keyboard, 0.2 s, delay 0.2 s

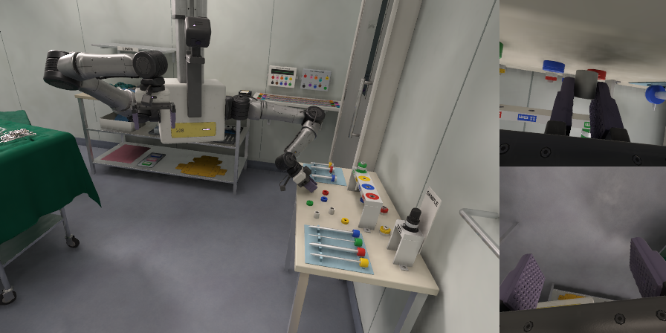R -272 280 850, 0 100 0, -94 0 -33, 94. L 332 623 1137, 78 61 -13, 16 0 99, 20. Base. Camera 1464, 3 43 90, 100 -7 0

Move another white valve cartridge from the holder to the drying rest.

L> x20
